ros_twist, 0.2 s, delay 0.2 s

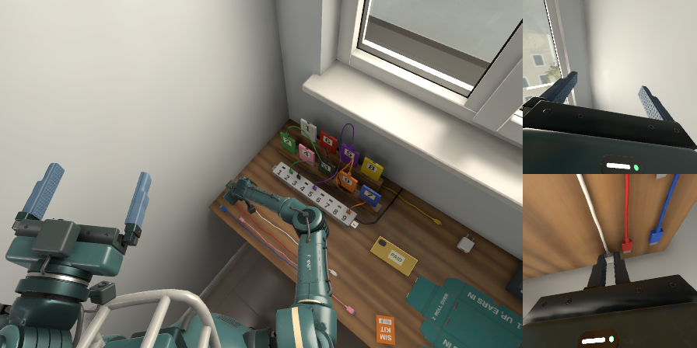R 607 -24 23, 38 34 -86, -66 75 1, 15. L 323 -1 802, 97 -20 -11, 22 95 21, 110. Base. Camera 120 -249 1142, 43 8 -90, -13 -98 -15

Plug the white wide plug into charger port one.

right_twist: {linear: {x: -0.021, y: -0.031, z: 0.108}, angular: {x: -0.70, y: 0.04, z: 0.49}}
right_gripper: {position: 0.000}
left_twist: {linear: {x: 0.000, y: 0.000, z: 0.000}, angular: {x: 0.00, y: 0.00, z: 0.00}}
left_gripper: {position: 0.110}
cmd_vel: {linear: {x: 0.000, y: 0.000}, angular: {z: 0.00}}
